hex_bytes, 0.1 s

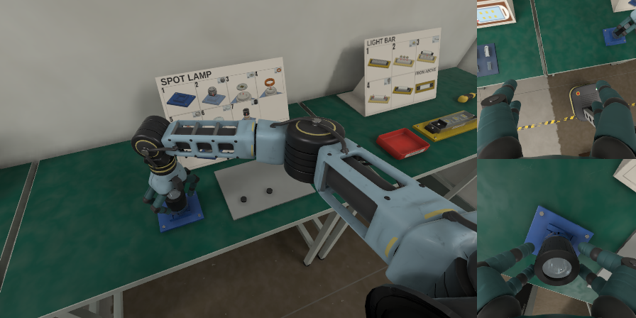R -168 521 350, 1 100 0, 67 0 74, 57, tips 19 -37 119, 19 36 119, -19 36 119, -19 -36 119. L -457 260 -3, -4 91 41, 98 -3 17, 112, tips 19 66 131, 19 -66 131, -19 -66 131, -19 66 131. Base. Head -23 46. Camera 581, 0 72 69, 100 0 0

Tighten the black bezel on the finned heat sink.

8008008007FB8025597D6800800800800800800800800800800800800800800800800800800000800800800800800800800800800800800800800800800800800
